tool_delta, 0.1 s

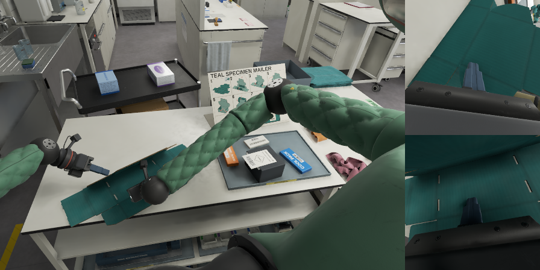R -232 756 624, -46 66 59, 79 0 62, 0. L -341 678 627, 70 68 22, 69 -56 -45, 0. Base. Camera 774, 1 62 78, 100 -2 0

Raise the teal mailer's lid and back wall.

R494501503500498500500 L522515442509504506501 B500500500
